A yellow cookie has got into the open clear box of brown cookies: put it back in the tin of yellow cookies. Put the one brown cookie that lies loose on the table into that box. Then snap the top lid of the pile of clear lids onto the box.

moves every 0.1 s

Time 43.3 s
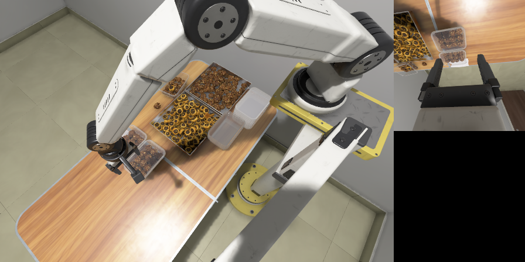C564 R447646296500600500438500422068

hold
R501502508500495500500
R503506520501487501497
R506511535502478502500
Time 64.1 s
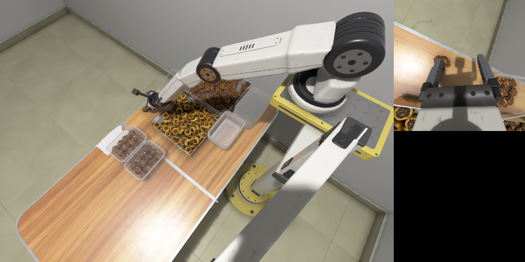C564 R434706396440566545519458589068

R515504510500502495500
R515504509500502494500
R516504509499502494500
R515504507499502495500
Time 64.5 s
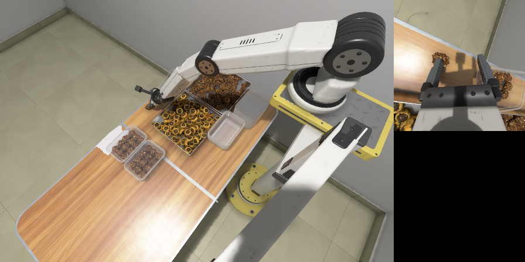C564 R440707401446571545519458589068

R511504506499501496500
R505499505
R504498503499501499500
R501492500498502499500
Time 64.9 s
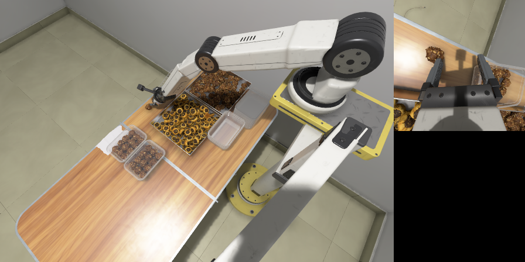C564 R443706402449573545519459589068

R498486498496503498500
R497486496496506497500
R498491495496508497500
R498494495495509497497
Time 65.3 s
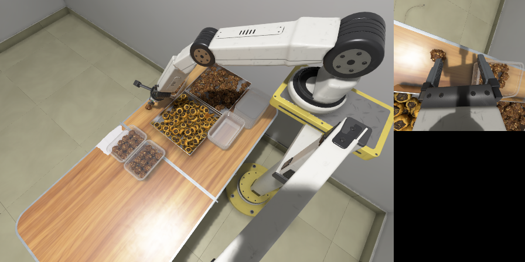C564 R442701401456578545526463589067

R499496495494509497500
R499497496494509497500
R500499496493509498493
R501500496492509499500
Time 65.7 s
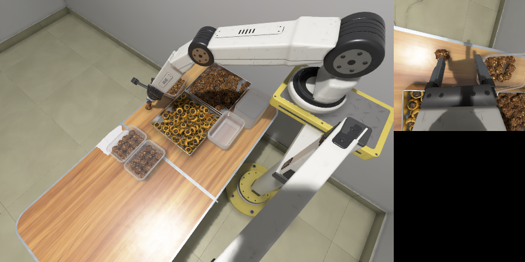C564 R441701399464583543535470589058

R501501497491508499500
R501501497490508500500
R501502496490508501494
R501503496490508502500
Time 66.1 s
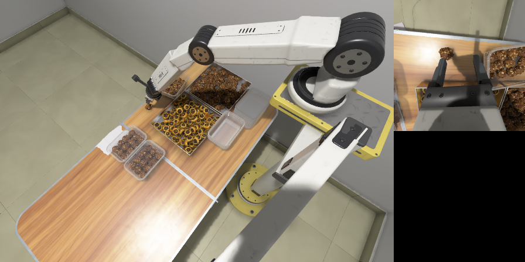C564 R442701397468589534546484587052

R501504497489508502500
R501505497489508503500
R501505496489508504500
R502504496489508504500
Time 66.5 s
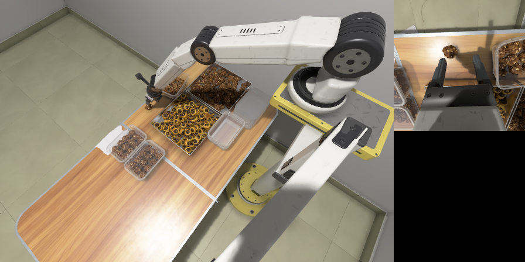C564 R442703396467592523557500582052

R501503498491506504500
R500502499494504503500
R500501499497503502500
hold
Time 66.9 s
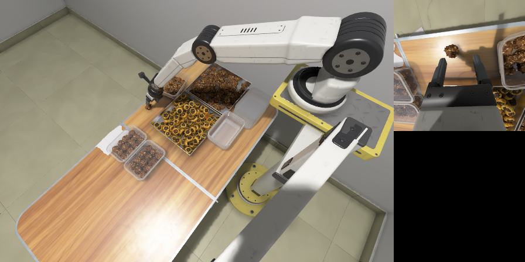C564 R442704395465592518561508579052

hold
hold
R498501503503500500500
R495501507507501501500
R494503508508502502500
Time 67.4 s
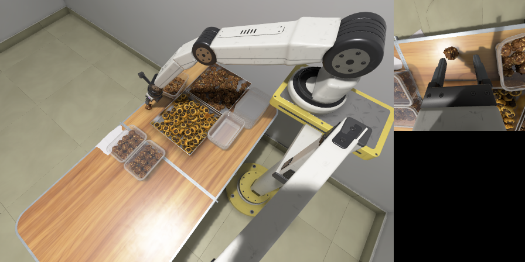C564 R442704397465591522562505579052

R493503508508502504500
R493504508508502504500
R493504508507502505500
R494505508507502506500
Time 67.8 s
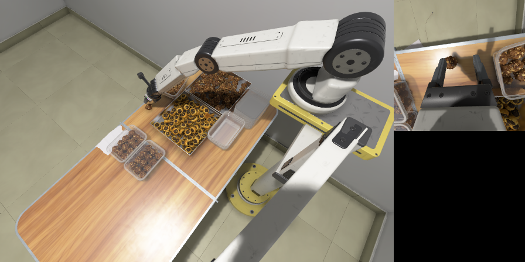C564 R439706400460586533564500577052

R495507508506501507500
R495509506505501507500
R498509504504501506500
R501508500503500504500
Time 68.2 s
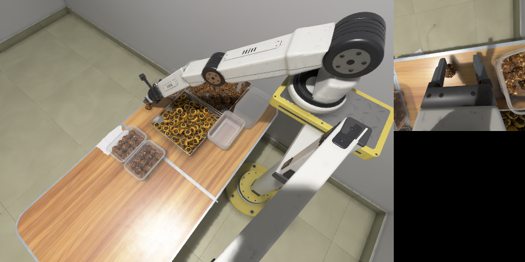C564 R437709402453579540565500576052

R503507498
R504506496500500500500
R505504495498500498500
R507503494496500496500
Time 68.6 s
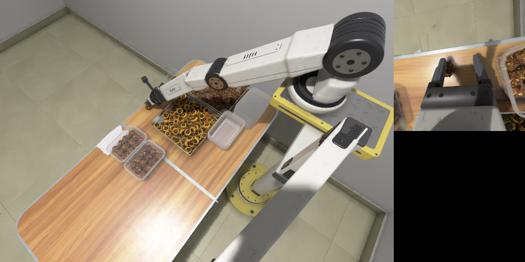C564 R438711401453579540565500576052

R508502493496500495500
R508501494496500494500
R506500495496500495500
R504500496496500496500
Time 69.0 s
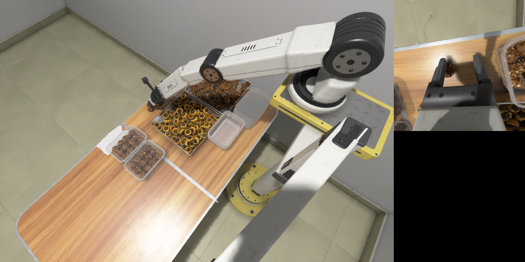C564 R441712399459584535565500576052

R502498498497500497500
R501491500498500497500
R499485500497499497500
R499486493495498496500
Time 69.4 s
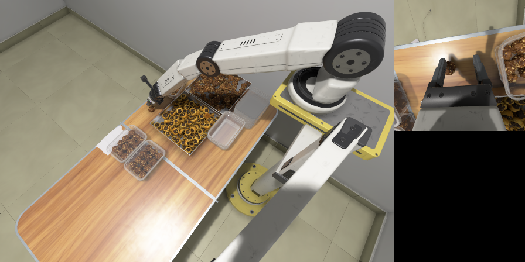C564 R442709398463587532565500576052

R500490485493497495500
R501493481492495495500
R501495481492495496500
R501498485494496498500
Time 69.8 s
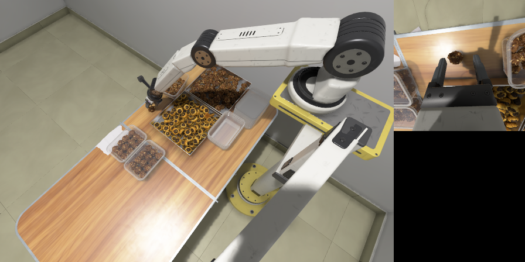C564 R442706392467592521561504579052

R499499489496497500500
R500500494497498500500
hold
hold
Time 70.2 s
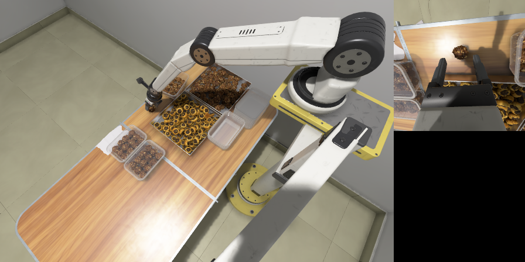C564 R442705388467593515558508581052

hold
hold
R497510502502500503496
R495519504503500505500
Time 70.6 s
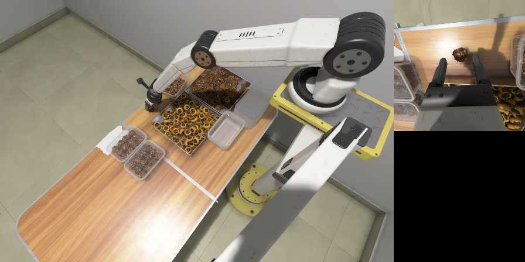C564 R441708389465592516558508581048

R496521503503500507497
R497516502503500507500
R499511501502500505500
R499507500501500503500
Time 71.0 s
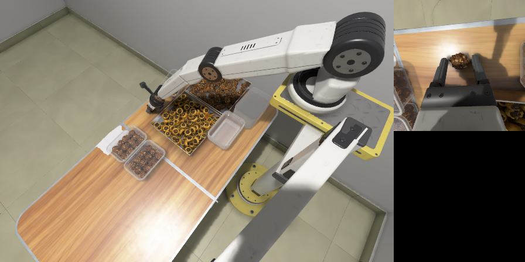C564 R440714390457588519557510582047

hold
hold
hold
R500500500500500500496
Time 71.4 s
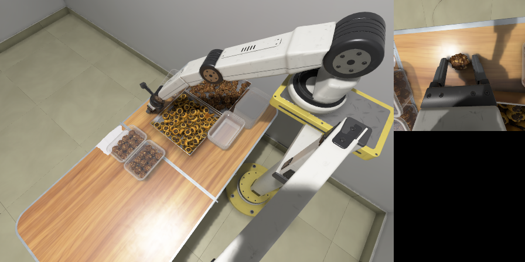C564 R440714390457588519557510582046

hold
R500500500500500500496
hold
R500500500500500500496
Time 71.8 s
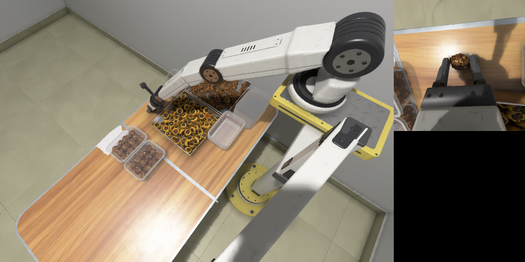C564 R440714390457588519557510582036

hold
R500500500500500500496
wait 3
R502489499499500497500
R504479498498500494500
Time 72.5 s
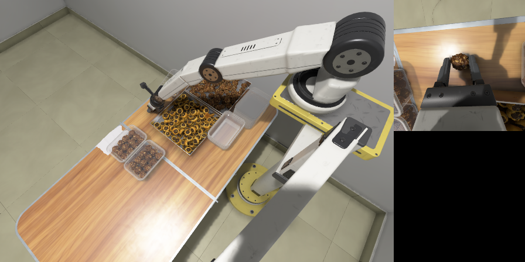C564 R441713389458589519557510581036

R507468500496501492500
R512463502495502491500
R516464510496504492500
R522477527497508494500
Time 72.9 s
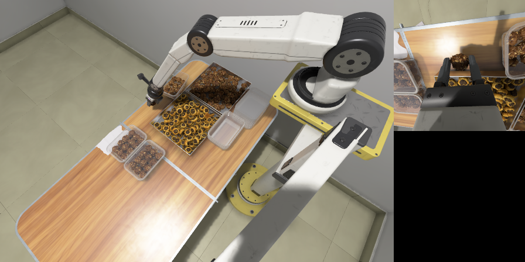C564 R445699391469594515560507579036

R527490543498512497500
R528498549498514499500
R528500550499515501500
R527501550500515501500
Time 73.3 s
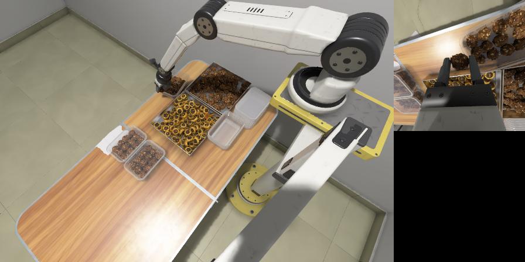C564 R456696410474595518575508566036

R525506546500513501500
R520519537500510501500
R513527525500507500500
R507526511
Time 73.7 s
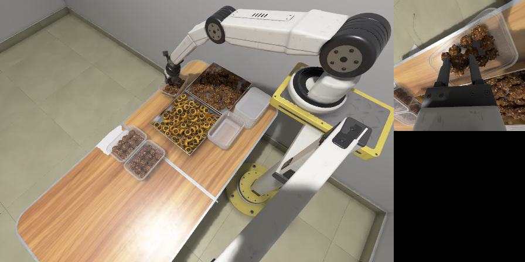C564 R465703426476595521584509554036

R502519503
R500512500
R500506500500500501511
hold
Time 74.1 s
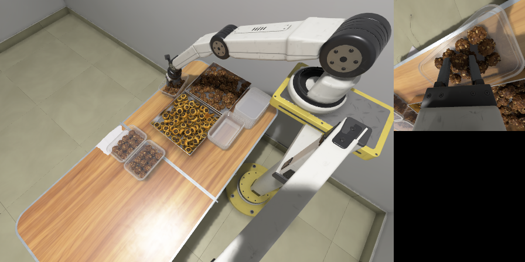C564 R465709426476595521584509553037

R500501500
hold
hold
hold
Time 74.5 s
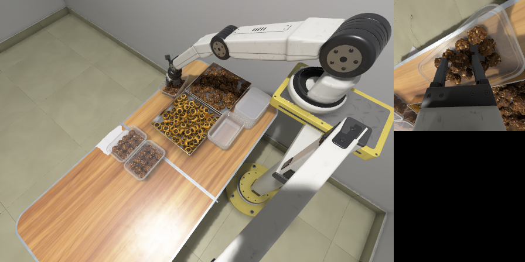C564 R465709426476595521584510553047

R500489499
R501478499
R506471497499502499500
R515470493496504496500
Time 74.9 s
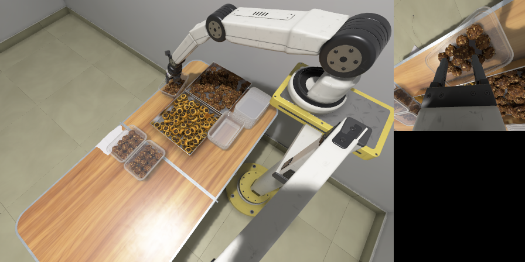C564 R467700425477595521585509552047

R520468490494506495500
R533473485490510492500
R549481479485516487490
R559486475483520484500
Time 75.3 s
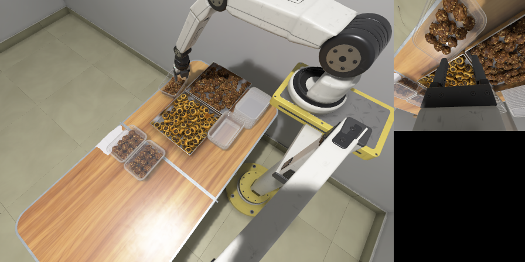C564 R483690418493599507594504534047

R561487474483521482470
R561487474485520480500
R561488475486520479460
R562490475487521477500
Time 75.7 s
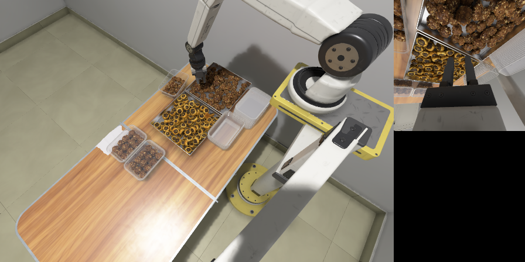C564 R509684407520597484598481507010

R562491474488521476479
R563492475490520474500
R563493476491520472500
R563496476492519469500
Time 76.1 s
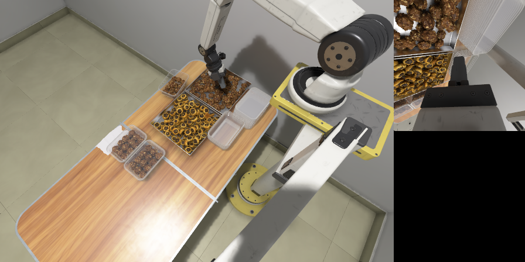C564 R535681397546580462583446485000

R563497477493518467500
R559498480495516467500
R552499483497514468500
R540500487498509475500
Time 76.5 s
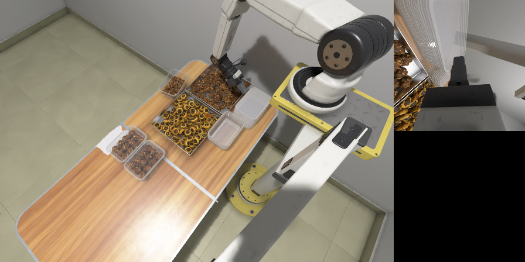C564 R558680389566551445545414475000

R527500492499506483500
R515500496499503489500
R508500498499501494500
R504500499500500497500
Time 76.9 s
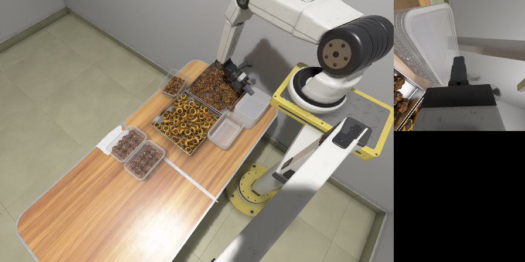C564 R564680387570541442532409474000

hold
hold
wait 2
R506509494
R511517488
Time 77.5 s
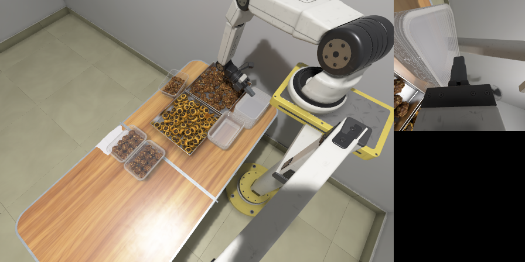C564 R566683386570541442531409474000

R511519488
R507517493
R504513497
R501508500
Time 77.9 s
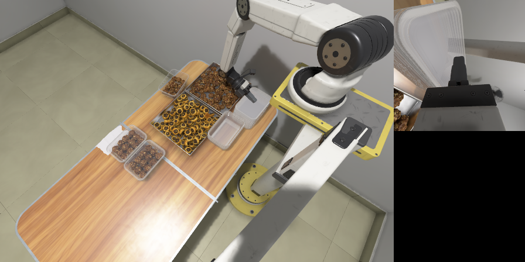C564 R569689383571540442531409474000

R497503503
R493502506
R490501508
R490501509
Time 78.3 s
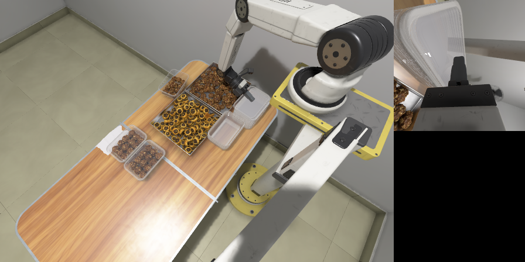C564 R566689385571540442530408474000

R491502508
R491502507
R494501505500501501500
R497500503500502501500
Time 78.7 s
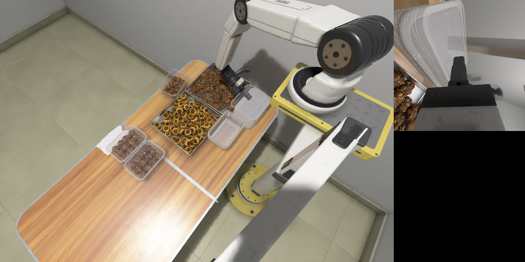C564 R564689387570540441531408474000

R499495501
R498490502
R489487509500500499500
R478488518499500498530
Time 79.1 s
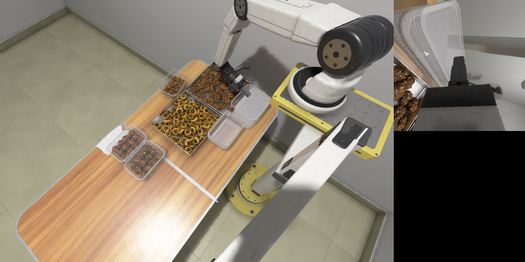C564 R560685390570540440530408474000

R471493524498500498500
R471499525497500497500
R479507519
R488514511
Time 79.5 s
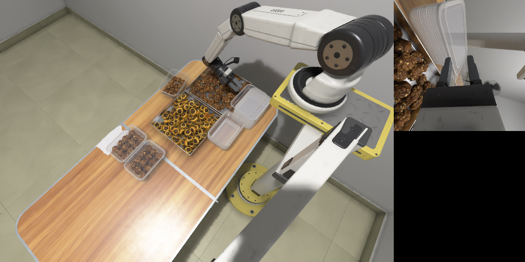C564 R550686399571536439527407477030

R495519504
R498519501
R500514500
R500507500
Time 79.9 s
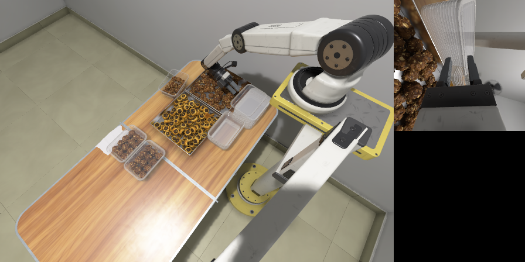C564 R549692400571536439527407477030

R500503500
hold
hold
hold
R506500495
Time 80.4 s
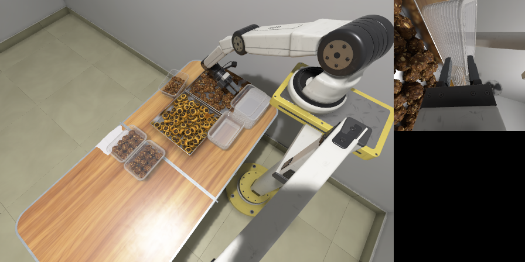C564 R549693400571536439527407477030

R512500490
R515500488
R513498489
R508491493
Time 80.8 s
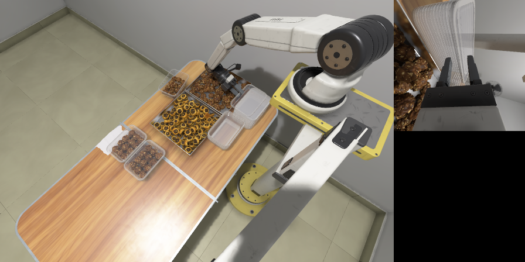C564 R555692395571536439527407477030

R504484496500500500470
R502482498
R502483498
R501490500
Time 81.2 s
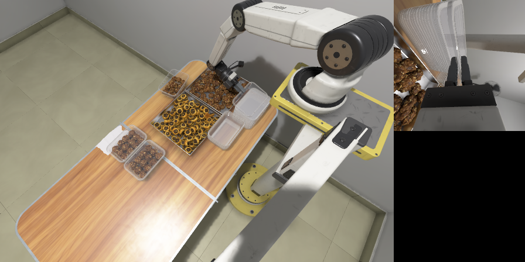C564 R556685394571535439527406477006

hold
hold
hold
R502490497
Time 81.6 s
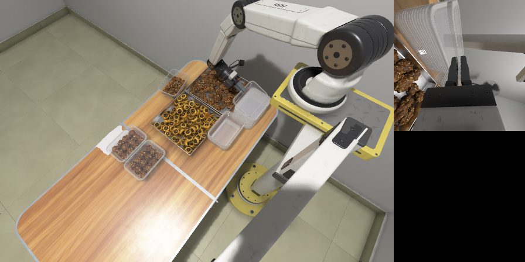C564 R556684394571534439526406478005

R501480492501503502500
R487479478501514501500
R470487464500526500500
R457494459499533500500
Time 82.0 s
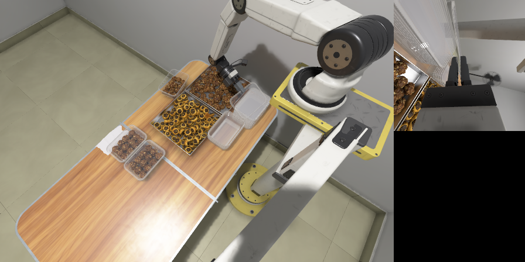C564 R551677385558536427523407472005

R449498461499537500500
R444500467498538499500
R442500474498538499500
R441502482498537500500
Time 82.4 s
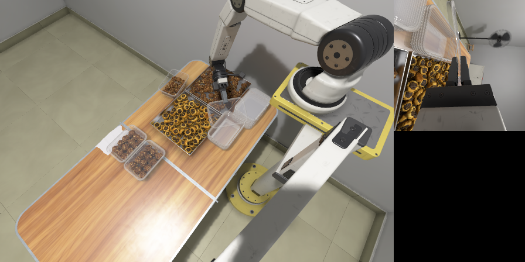C564 R529676371514535407505406466005

R440503490498537501500
R440504498498537501500
R442504505498538501500
R445505513498537501500
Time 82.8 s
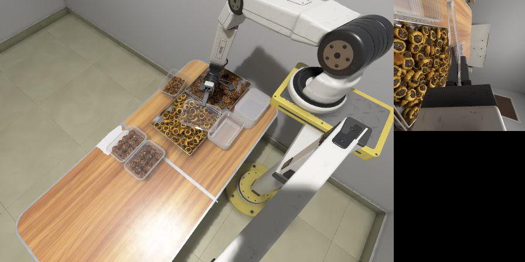C564 R504678369464532412488405470005

R449507520498537501500
R453508527499537502500
R458509532499537502500
R464510538499536502500
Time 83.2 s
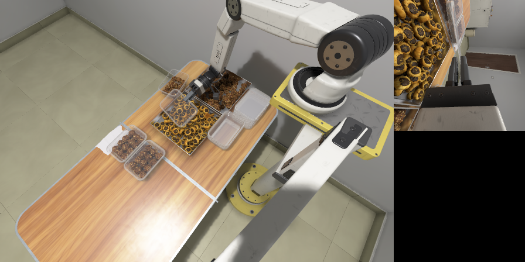C564 R486680378429530437478405480005

R470511541499536502500
R478512545500536502500
R485513547500536502500
R492513549500536502500
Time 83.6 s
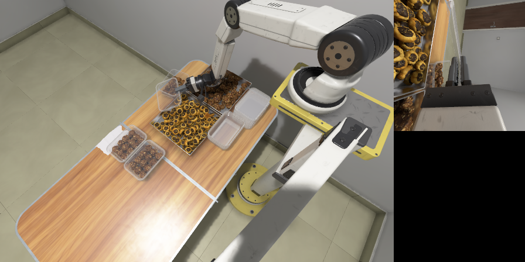C564 R474685398405527486473404496005

R499513548500536502500
R505513544501533502500
R509512537501528502500
R509508527501521502500
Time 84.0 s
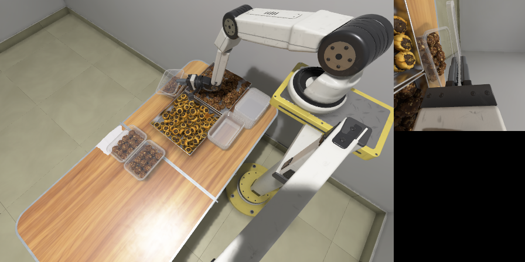C564 R475690414407525526476403507005

R506505519502514502500
R503503511501508502500
R501501506501504501500
R501501502500502500500
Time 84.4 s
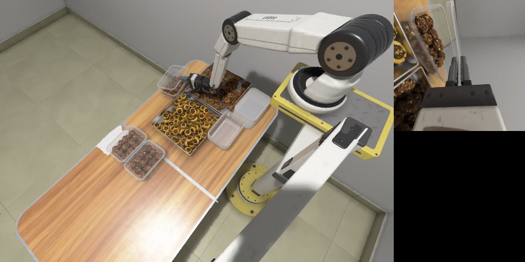C564 R477692421413522543480403510005

hold
hold
hold
hold
R498506500500501501500
